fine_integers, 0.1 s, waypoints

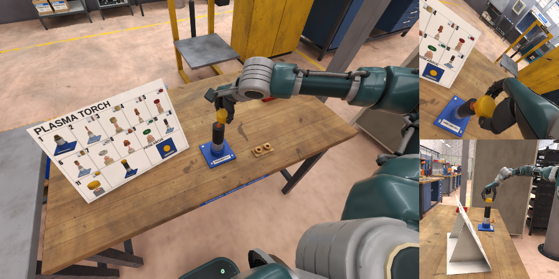R 503 -254 225, 0 0 -100, 100 -1 0, 44, tips 15 16 124, 24 75 126, 6 74 125, -10 43 56, -22 42 50. Base. Head -24 53. Camera 121 -35 661, 55 -24 -80, -40 -92 0
50263,-25422,22537,22302,22104,-21,4369,1500,1566,12429,2361,7487,12552,600,7382,12522,-985,4307,5551,-2188,4186,5041,0,0,0,-4132,9184

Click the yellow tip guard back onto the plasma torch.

50357,-24113,21646,22387,21988,-69,2908,1713,4174,11811,2204,6162,12311,592,6050,12126,-998,4332,5543,-2118,4100,5084,74,-47,3,-4063,9073
